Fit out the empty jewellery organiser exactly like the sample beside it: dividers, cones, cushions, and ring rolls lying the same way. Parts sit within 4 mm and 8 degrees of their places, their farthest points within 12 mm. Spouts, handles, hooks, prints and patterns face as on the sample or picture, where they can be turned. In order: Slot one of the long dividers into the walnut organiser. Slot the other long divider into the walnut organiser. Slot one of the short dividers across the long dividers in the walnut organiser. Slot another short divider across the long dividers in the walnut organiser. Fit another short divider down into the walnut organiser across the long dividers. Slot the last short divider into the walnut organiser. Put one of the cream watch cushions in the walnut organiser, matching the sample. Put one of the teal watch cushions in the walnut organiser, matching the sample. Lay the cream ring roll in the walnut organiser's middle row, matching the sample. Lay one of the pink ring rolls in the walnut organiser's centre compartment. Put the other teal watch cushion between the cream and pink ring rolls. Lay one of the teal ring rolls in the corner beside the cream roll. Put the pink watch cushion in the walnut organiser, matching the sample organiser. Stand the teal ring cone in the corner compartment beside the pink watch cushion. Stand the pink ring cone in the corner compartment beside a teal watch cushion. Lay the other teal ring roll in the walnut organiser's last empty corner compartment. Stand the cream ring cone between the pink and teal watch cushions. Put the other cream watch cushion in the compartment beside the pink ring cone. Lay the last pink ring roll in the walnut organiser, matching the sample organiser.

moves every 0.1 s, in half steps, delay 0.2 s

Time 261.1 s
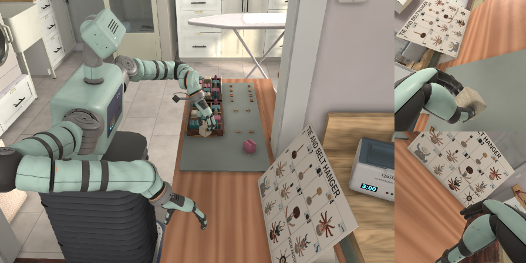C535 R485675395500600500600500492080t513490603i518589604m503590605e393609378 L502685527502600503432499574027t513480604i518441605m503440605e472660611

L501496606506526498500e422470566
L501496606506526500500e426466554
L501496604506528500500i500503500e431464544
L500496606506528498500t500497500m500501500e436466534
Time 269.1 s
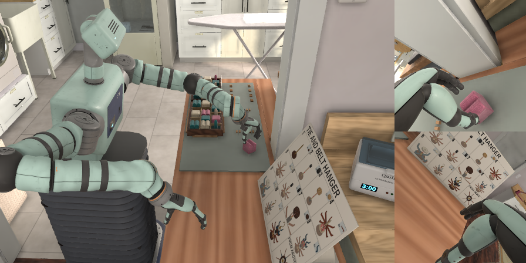C535 R485675395500600500600500492080t513490603i518589604m503590605e393610378 L548694515500600500416500446049t513491605i518430606m503429605e490656568

hold
L497496503
L496496506
hold
hold
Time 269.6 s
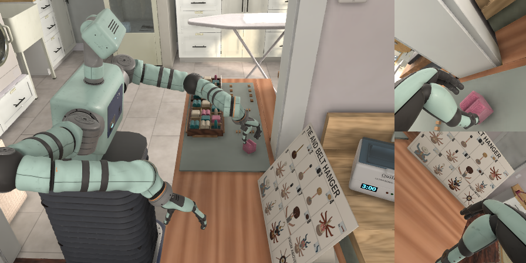C535 R485675395500600500600500492080t513490603i518589604m503590605e393610378 L548694515500600500416500446049t513491605i518430606m503429605e490656568

L498496501
hold
L496504501
L497516503
L497522503t500495500i500505500m500506500
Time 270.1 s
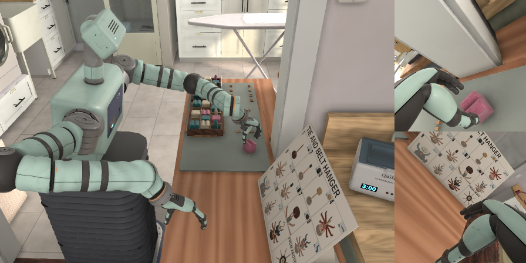C535 R485675395500600500600500492080t513490603i518589604m503590605e393610378 L548694515500600500416500446049t513491605i518430606m503429605e490656568

L497522503499500498500t500489500i500511500m500511500
L497516503t500497500i500502500m500501500
Lt500494499i500503499m500502499
Lt500497500i500504500m500504500
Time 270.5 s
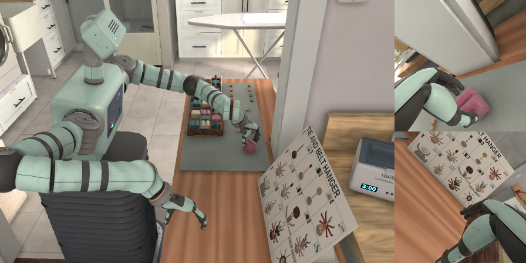C535 R485675395500600500600500492080t513490603i518589604m503590605e393610378 L547698516500600500416500446041t513488605i518434606m503434605e489659568

L499498503t500496500m500505500
L499492503t500496500m500504500
L499480503i500503499m500501499
L499462503t500492499i500504499m500502500
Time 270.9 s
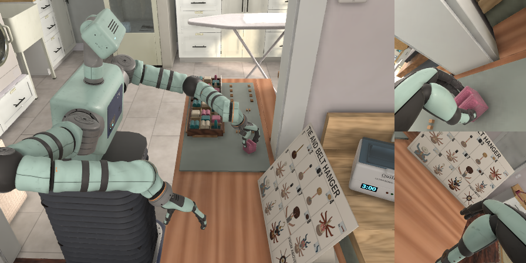C535 R485675395500600500600500492080t513490603i518589604m503590605e393610378 L547699516500600500416500447034t513485605i518438606m503438605e489659568

L496440501i500504499m500502500
L491426510500504500500
L479422524498510501500
L464436547497514503500t500494499i500504499m500503499
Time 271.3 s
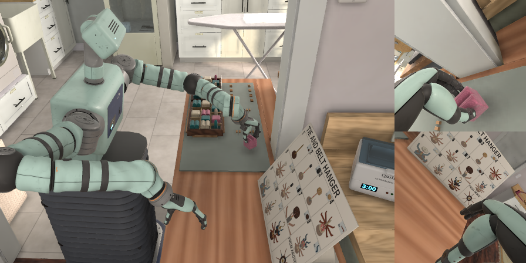C535 R485675395500600500600500492080t513490603i518589604m503590605e393610378 L547692516500600500416500446030t513482605i518440605m503439605e490656568

L448464569495516504500
L440484581495518504500
L436496582497518503500
L434502583497516503500
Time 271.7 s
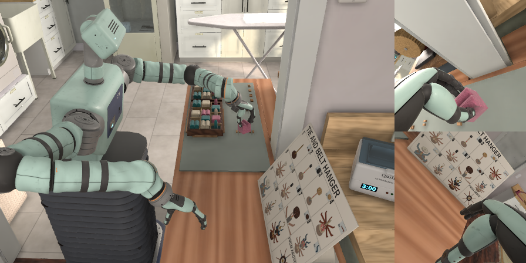C535 R485675395500600500600500492080t513490603i518589604m503590605e393610378 L542680523500600498411499454029t513481605i518440605m503439605e489652583

L434502583496516506500
L434502583496518506500
L437502584497518503500e423508589
L435502585497518503500e414504586
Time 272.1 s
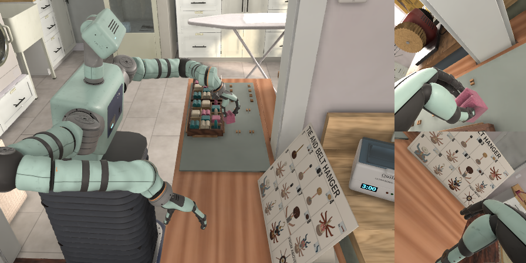C535 R485675395500600500600500492080t513490603i518589604m503590605e393610378 L526679543497600494406495468028t513481605i518441605m503440605e478653606

L435502585496516506500e404494583
L435504585496516506500
L436504582497518503500
L436504582497518503500e377470559
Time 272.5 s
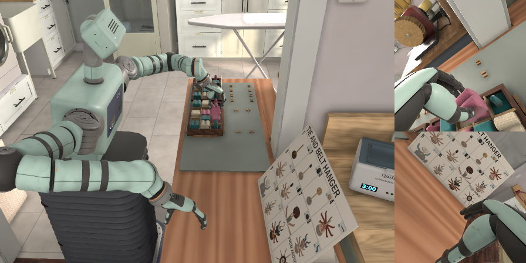C535 R485675395500600500600500492080t513490603i518589604m503590605e393610378 L512680561494599492402492481028t513481605i518441605m503440605e459653625

L437504580497518503500e374486545
L445514566497518503500
L461528552497516503500
L476534534497512503500
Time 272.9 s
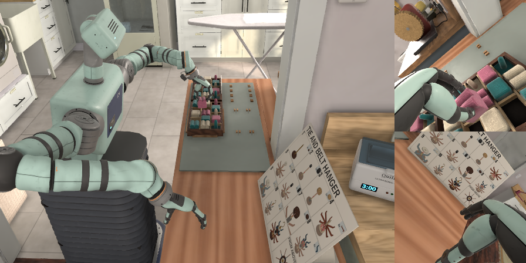C535 R485675395500600500600500492080t513490603i518589604m503590605e393610378 L499681579491599489401490495028t513481605i518441605m503440605e432648639

L490528514499508503500
L497516503
hold
hold
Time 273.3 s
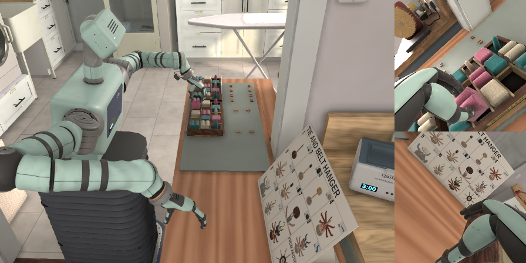C535 R485675395500600500600500492080t513490603i518589604m503590605e393610378 L493687586488599488401489504028t513481605i518441605m503440605e419657640

hold
L498498501
hold
L499500498
hold
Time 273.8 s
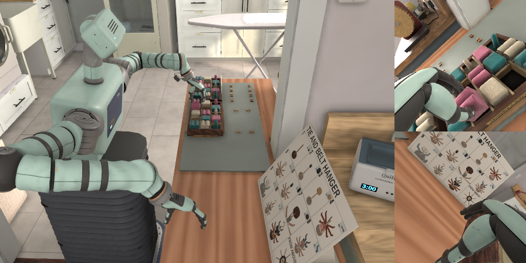C535 R485675395500600500600500492080t513490603i518589604m503590605e393610378 L493689586488599488401488505028t513481605i518441605m503440605e419658639

hold
L498496501
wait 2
L499500504499502503500
L500502506
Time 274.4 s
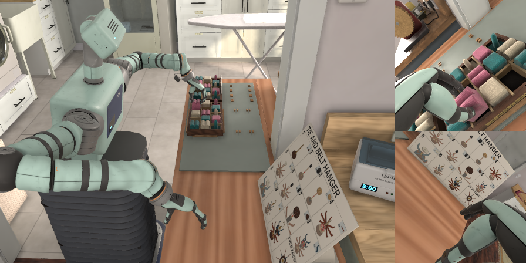C535 R485675395500600500600500492080t513490603i518589604m503590605e393610378 L493689586488599488401488505028t513481605i518441605m503440605e419658639

L500506506
L501510504
L498512501503500497500
L495514498508500493500
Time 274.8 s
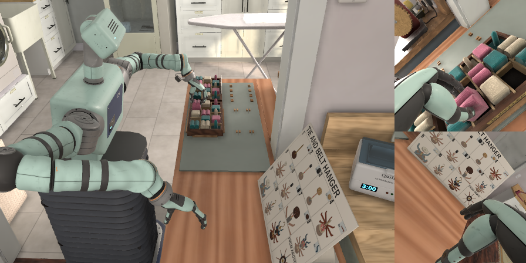C535 R485675395500600500600500492080t513490603i518589604m503590605e393610378 L493690587486598488401487506028t513481605i518441605m503440605e419659639

L492516494511500488500
L492518494512500485500
L492514494511500488500e490528491
L492508496509500490500e495522491
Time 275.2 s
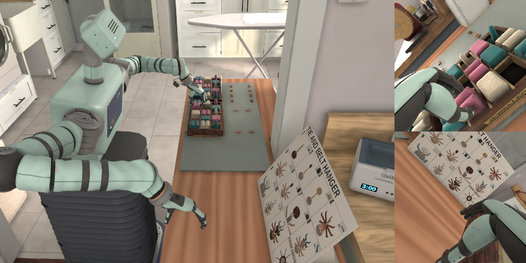C535 R485675395500600500600500492080t513490603i518589604m503590605e393610378 L493695587493600494400493505028t513481605i518441605m503440605e417662638

L495504498t500499499i499500500m500499500
L498502501t500505500i500494500m500494500
L498500501t500509500i500491500m500491500
Lt500509500i500492500m500492500
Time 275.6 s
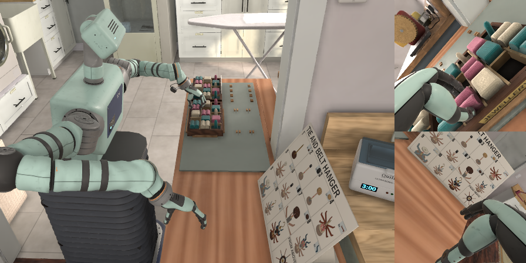C535 R485675395500600500600500492080t513490603i518589604m503590605e393610378 L492697586499600499400499505030t513482604i518440605m503439605e415667637

Lt500507500
Lt500503500m500498500
L498496501
L498488501
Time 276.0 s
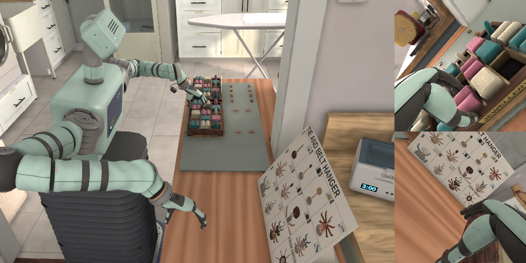C535 R485675395500600500600500492080t513490603i518589604m503590605e393610378 L492697586498600499400499505047t513491604i518431605m503430605e415667637

L498474501
L499454503
L496434508t500502500i500497500m500498500
L489422523t500508500i500492500m500492500e495456510
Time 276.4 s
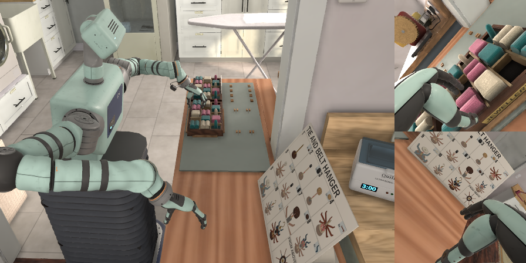C535 R485675395500600500600500492080t513490603i518589604m503590605e393610378 L492694586498600499400498505048t513491604i518431605m503430605e416665638

L484420540502500499500t500509500i500491500m500491500e479472507
L480426552
L480434558
L483446553
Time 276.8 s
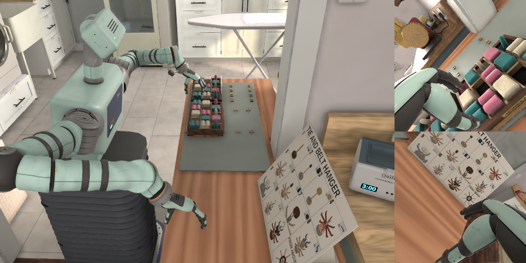C535 R485675395500600500600500492080t513490603i518589604m503590605e393609378 L490677592499600500400499505062t513498605i518423605m503423605e414656640

L485458541
L490470527501500497500
L493480517
hold
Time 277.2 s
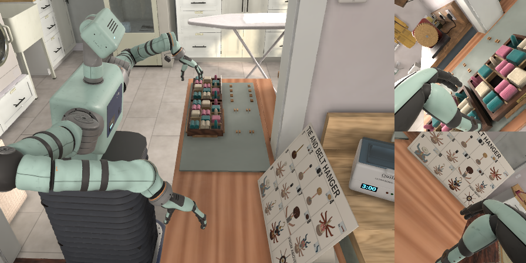C535 R485675395500600500600500492080t513490603i518589604m503590605e393610378 L487667602499600500400499505066t513500604i518421605m503421605e408654641

hold
L498498501
hold
hold
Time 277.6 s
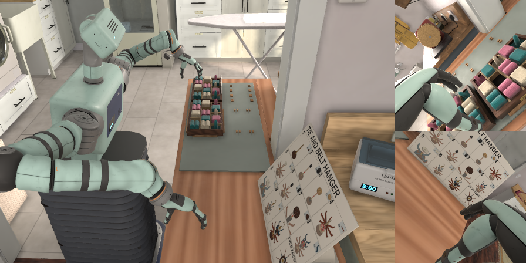C535 R485675395500600500600500492080t513490603i518589604m503590605e393610378 L487665604500600500400500505066t513500604i518421605m503421605e407654640

hold
hold
hold
hold
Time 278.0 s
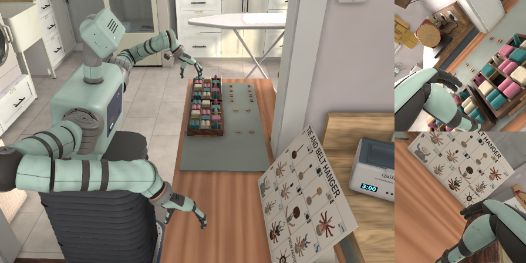C535 R485675395500600500600500492080t513490603i518589604m503590605e393609378 L487665604500600500400500505066t513500604i518421605m503421605e407654640

hold
hold
hold
hold
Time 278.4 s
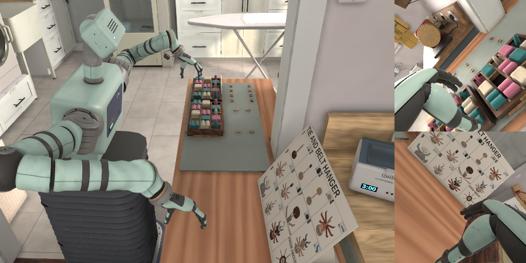C535 R485675395500600500600500492080t513490603i518589604m503590605e393609378 L487665604500600500400500505066t513500604i518421605m503421605e407654640

done
